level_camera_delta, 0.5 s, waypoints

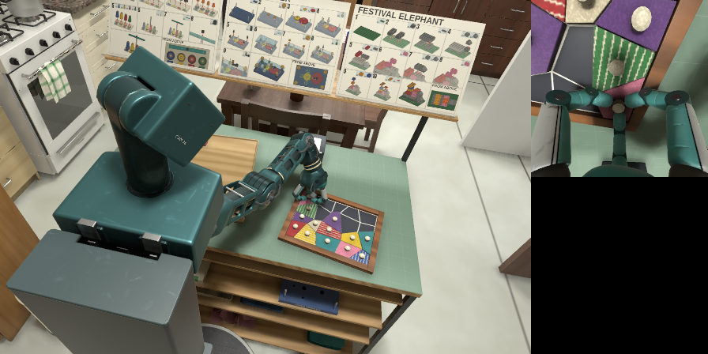R 232 950 832, -1 100 0, -79 0 61, 21, tips 0 -20 136, 15 9 136, -17 10 136. Base. Camera 965, 5 71 70, 100 -8 0

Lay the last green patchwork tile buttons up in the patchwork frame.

R487473504500501499506t500498501i504502501m498501501 B500500500
